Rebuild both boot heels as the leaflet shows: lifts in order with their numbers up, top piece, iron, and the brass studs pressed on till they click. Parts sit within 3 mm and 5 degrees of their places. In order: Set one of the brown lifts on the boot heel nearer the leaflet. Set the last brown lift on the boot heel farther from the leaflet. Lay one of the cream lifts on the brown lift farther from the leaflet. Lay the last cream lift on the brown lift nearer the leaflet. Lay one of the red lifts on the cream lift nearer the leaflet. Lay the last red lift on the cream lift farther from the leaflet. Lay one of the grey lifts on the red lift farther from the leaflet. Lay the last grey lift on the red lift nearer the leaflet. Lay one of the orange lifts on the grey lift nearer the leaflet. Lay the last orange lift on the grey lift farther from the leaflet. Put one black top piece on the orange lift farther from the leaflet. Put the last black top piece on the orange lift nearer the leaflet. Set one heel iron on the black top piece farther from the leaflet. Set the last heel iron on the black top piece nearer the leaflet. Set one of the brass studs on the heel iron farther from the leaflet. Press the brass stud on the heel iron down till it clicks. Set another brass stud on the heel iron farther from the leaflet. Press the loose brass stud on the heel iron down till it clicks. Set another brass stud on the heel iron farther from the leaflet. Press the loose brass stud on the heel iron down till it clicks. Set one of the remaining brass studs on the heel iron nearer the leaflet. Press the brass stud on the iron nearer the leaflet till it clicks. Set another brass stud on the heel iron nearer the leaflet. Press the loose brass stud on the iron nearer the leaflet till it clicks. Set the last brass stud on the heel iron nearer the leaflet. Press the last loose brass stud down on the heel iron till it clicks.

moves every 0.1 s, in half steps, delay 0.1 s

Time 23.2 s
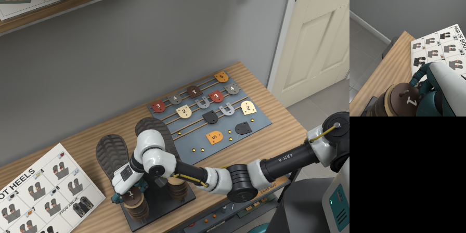C554 R449741346500600497412499453037t516512614i515582615m506545562r490543556l478542551e535735352

R503498495t500501500i500499500
R503494495t500498504i500502504
R503490495t500496507i500503507
R503482495t500494509i500503509m500499503r500499502l500499502
R503472497i500505506m500499507r501497504l501498503
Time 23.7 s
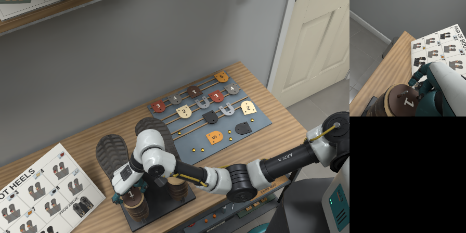C554 R449740346501600497412499452043t516508620i515586621m506545563r490543556l478542551e535735352

R504456499t502497503i500504503m500498507r500498506l501498505
R502444499t502498500m500500506r500499504l500499503
R502454499t501498500i500501500m500500505l500500502
R501476498t498499500r500500502l500500502
R501490498r500500502
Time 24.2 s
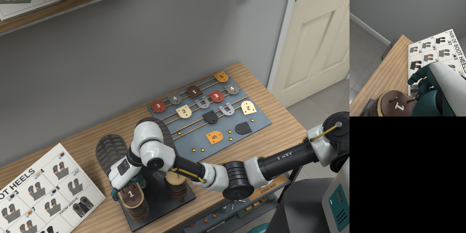C554 R449731346501600497412499452049t517503625i515591626m506543573r490540562l478539556e531730352

Rr500500502l501500502
Rr500500502l501500502
Rr500500502
Rm500500501
hold
R502494501500502500500t500501499i500497497
R504482524500518500500t500503496i500496495
R505468550498534501500t500504494i500496492
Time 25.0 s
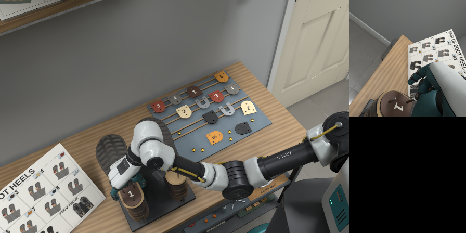C554 R449730346501600497412499453048t515503625i515589625m506543574r490540566l479539559e531729352

R510462578498550499500t500504493i500496493
R515464597498560499500t500503494i500498495
R519470611498564499500t500502498i500499500m500500499
R524480614496564501500t498501498i500500499m500501500
R526486615496566501500t499501498
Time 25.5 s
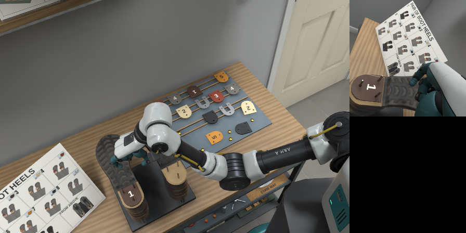C554 R452722367500600494400499495039t516509616i515583616m506543574r490540566l479539559e530730361

R531492616498566501500
R533498617498564501500
R535504617498564501500
R537506618498564501500
R539510618498564501500
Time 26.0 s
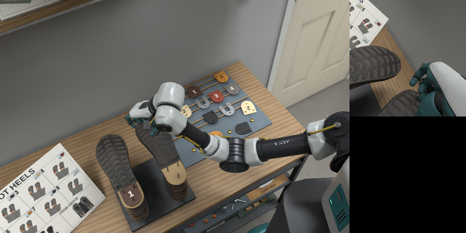C554 R459722399494600492415499552038t515511614i515583615m506544574r490540566l479539559e533733377

R541512615499562502500
R541516615499564502500
R542520613499562502500
R544524612501562502500
R548526611501562502500
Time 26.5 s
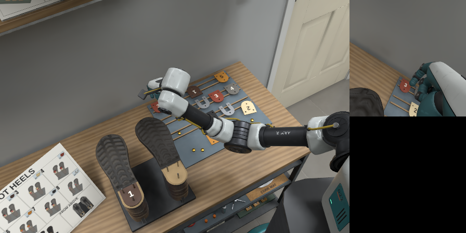C554 R468726430488599494457500590038t515511614i515583615m506544574r490540566l479539559e540734395

R550528611501564502500
R549532607501562504500
R550534605501562504500
R554538602501560504500
R556542601501562502500
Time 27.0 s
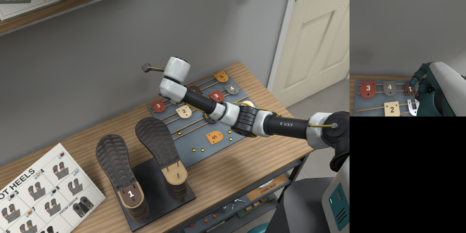C554 R480735460485599502512500599038t515511614i515583615m506544574r490540566l479539559e548732409

R557546599501562502500
R558548594503560503500
R559552590503558503500
R556550578503554503500
R547540562502544501500
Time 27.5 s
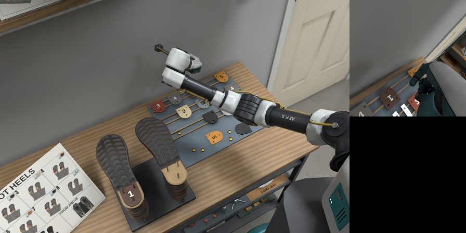C554 R495749486486598510562501579038t515511614i515583615m506544574r490540566l479539559e550726417

R535530540502532499500
R521514517502518499500
hold
R503496497
hold
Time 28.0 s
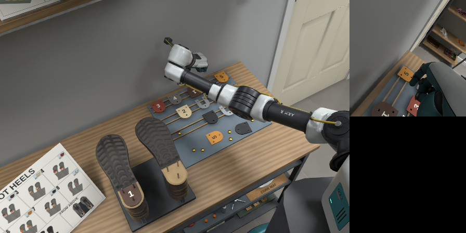C554 R502756497488598515580501561038t515511614i515583615m506544574r490540566l479539559e546719418

hold
R503500495
R503510495e501516502
R505526497e501538504
R505542497e502554506
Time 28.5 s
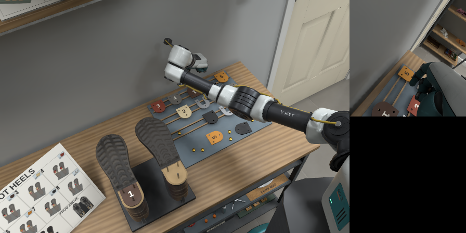C554 R502758497488598515579500561038t515511614i515583615m506544574r490540566l479539559e546720418

R504550499e501556504
R503550497e499554504
R503542497e499552504
R503538497e500550506
R503536497e500550506
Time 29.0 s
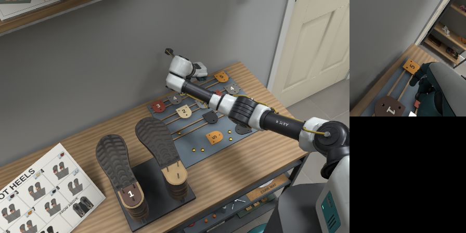C554 R502771497489598515579500561038t515511614i515583615m506544574r490540566l479539559e547735419

R503534497e500550506
R503536497e500550508
R503536497e502552508
R503532497e503552510
R503522497e501548512
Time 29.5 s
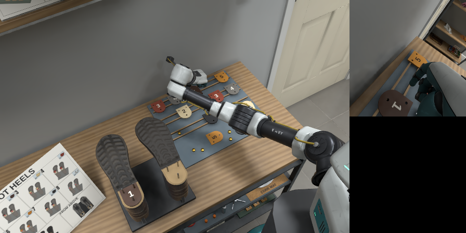C554 R502782497488598515579500561038t515511614i515583615m506544574r490540566l479539559e548749421

Re501532510
hold
hold
hold
hold
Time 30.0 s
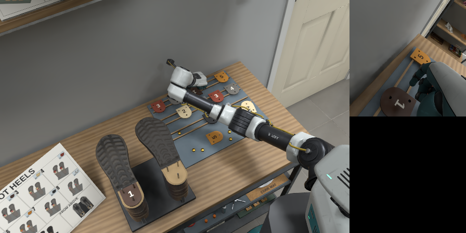C554 R502785497488598515579500561038t515511614i515583615m506544574r490540566l479539559e549756423

hold
R498516501500498500500
R497532503
R497536503
R501526502
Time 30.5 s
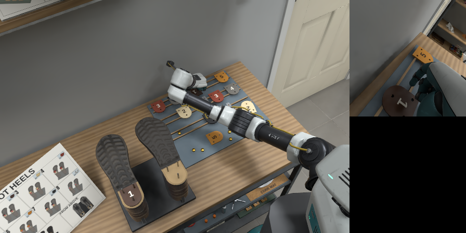C554 R501789497488598514579500561038t515511614i515583615m506544574r490540566l479539559e548757422

R502520499
R503514497
R503512497
Rt500499501
hold
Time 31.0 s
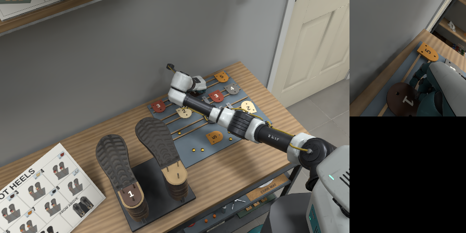C554 R501793498487598515579501562038t515511613i515583615m506544574r490540566l479539559e547757421

hold
hold
hold
R503510495501500496500
hold
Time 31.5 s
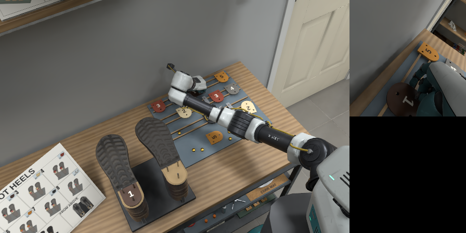C554 R501793498487598514579502562038t515511613i515583615m506544574r490540566l479539559e547757421

Rt501505494i501495492
hold
Rt500503498i499500500
Rt498502503i499497504m500499499r500500499
R505500497t499503503i500495504m500500497r500500497l500500498
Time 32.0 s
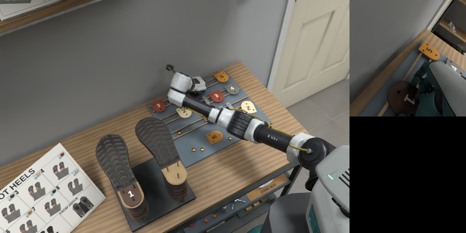C554 R501794498488598515579500562035t516514609i516582609m506544574r490540566l479539559e547757421

R503500497m500500497
R503498497t500505498i501495499m500500497r500500497l500500497
R503494495m500500497r500501498
R503486497r500501498l500501498
R503474497
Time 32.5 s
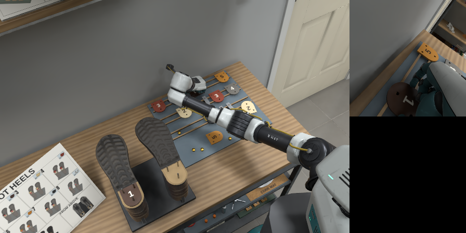C554 R501793498489598515579500562034t516513611i516580612m506544570r490540562l478539556e547757421

R503466497t500506499i500494498m500500498r500501498l501501498
R503468495
R503476497t500508499i500493498m500500497r500501498l500501498
R503486497t500509499i501492498m500500497r500501498
hold
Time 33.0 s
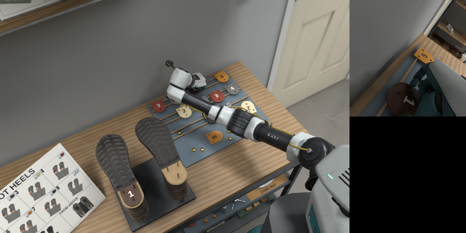C554 R501787498489598515579500562034t515513610i515580611m506544567r490542559l479541554e547755422

Rt501510499i501491498m500501498r499501498l500500498
hold
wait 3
R505496497
hold
hold
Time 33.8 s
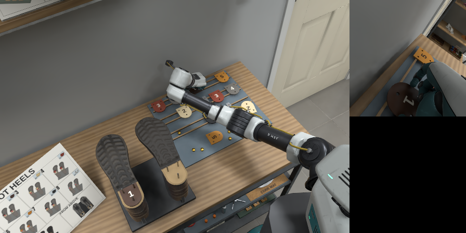C554 R501787498489598515579500562034t515513611i515580611m506545564r489543557l478541551e547755422

hold
R503494497
R503486497501500502500e497484497
R504472499e497466495
R504456499e494448491
R503448495e491440490
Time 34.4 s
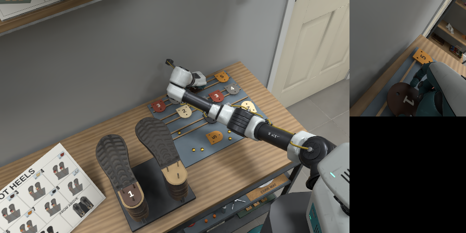C554 R501785498488598515579500562034t515513611i515580611m506545564r489543557l478541551e547753422

R503440495e492436492
R503446497e492438492
R503454497e492440492
R503458497e494442491
R503458497e494442493
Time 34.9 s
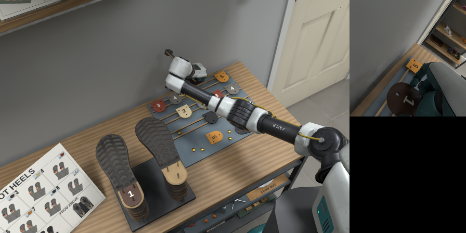C554 R501772498488598515579500562034t515513611i515580611m506545564r489543557l478541551e546738420

R503458495e494442493
R503456495e494440493
R503454497e494438493
R503456497e494438493
R503456497e494438493
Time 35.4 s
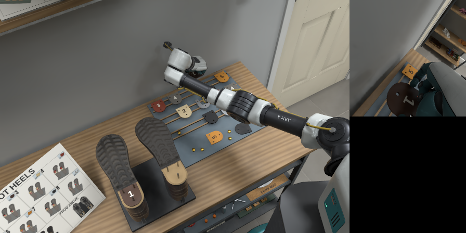C554 R501761498488598515579500562034t515513611i515580611m506545564r489543557l478541551e545723418

R505458495e495440495
R505456495e495436495
R505458497e492432494
R505468497e492432494
R505482495
